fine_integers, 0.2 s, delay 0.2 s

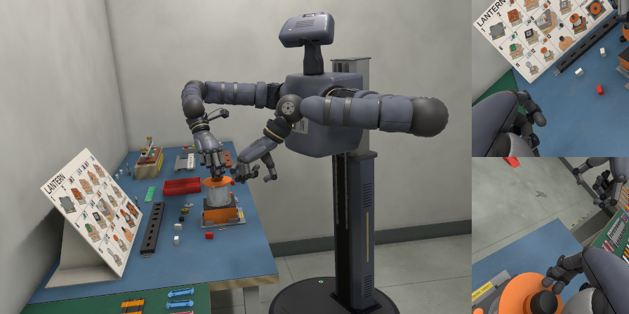R 461 32 164, 0 -1 -100, -1 100 -1, 39, tips 14 20 124, 24 74 126, 6 73 125, -10 40 66, -21 39 59. L 449 291 191, 0 0 -100, -91 42 0, 30, tips 16 -16 107, 16 -78 107, 6 -44 74, -10 -41 66, -21 -39 60. Base. Camera 904 1241 555, -38 -89 -26, -91 41 -9
46082,3166,16358,-85,31393,-84,3873,1442,1987,12409,2357,7385,12580,580,7335,12466,-973,4043,6560,-2109,3936,5930,44899,29076,19129,16951,-26419,8,2984,1598,-1611,10684,1598,-7818,10736,616,-4372,7387,-992,-4062,6562,-2102,-3893,5960,0,0,0

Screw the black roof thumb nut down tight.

46211,3149,16371,-12711,28691,-47,3883,1453,1976,12411,2357,7402,12583,579,7341,12462,-979,4015,6534,-2150,3934,5890,44931,29058,19121,16946,-26417,-1,2937,1567,-1531,10672,1575,-7836,10714,618,-4360,7321,-1005,-4082,6470,-2068,-3896,5979,1,4,2
